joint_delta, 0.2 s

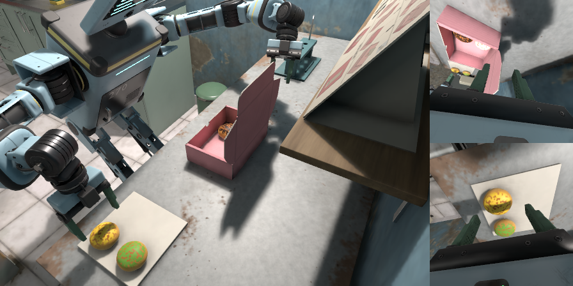R joints 120 78 -74 103 88 -95 24, 493 -475 87, 17 0 -99, 0 100 0, 90. L joints 136 37 -91 65 126 -73 -47, 669 182 184, 18 -62 -77, 96 27 0, 45. Torso joints 321. Camera 940 -627 657, -41 61 -67, 85 53 -3

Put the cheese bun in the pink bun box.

R455510486495484560486501 L500499500499500500500500
